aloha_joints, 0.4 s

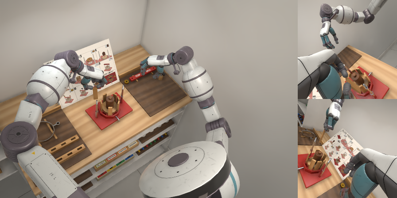R joints 33 48 6 102 72 -84 -23, 655 -454 260, 14 10 -99, 81 57 17, 45, tips 22 25 153, 34 90 155, 9 91 154. L joints 102 15 -96 68 129 -65 -62, 721 -137 264, -2 -3 -100, 28 96 -4, 8, tips 24 -37 133, 27 -75 135, 9 -55 79. Torso joints 558. Base. Camera -51 316 1430, 39 -45 -80, -60 -79 15
[1.780, 0.266, -1.675, 1.189, 2.250, -1.143, -1.088, 0.07, 0.024, -0.037, 0.133, 0.027, -0.075, 0.135, 0.009, -0.055, 0.079, 0.579, 0.833, 0.112, 1.785, 1.262, -1.469, -0.405, 0.38, 0.022, 0.025, 0.153, 0.034, 0.090, 0.155, 0.009, 0.091, 0.154, 0.558, 0.000, 0.000, 0.000]

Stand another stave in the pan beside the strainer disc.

[1.761, 0.048, -1.643, 0.908, 2.277, -1.247, -1.203, 0.00, 0.025, -0.042, 0.131, 0.028, -0.069, 0.133, 0.009, -0.055, 0.079, 0.581, 0.832, 0.112, 1.786, 1.262, -1.468, -0.405, 0.38, 0.021, 0.025, 0.153, 0.034, 0.090, 0.155, 0.009, 0.091, 0.154, 0.558, 0.000, 0.000, 0.000]
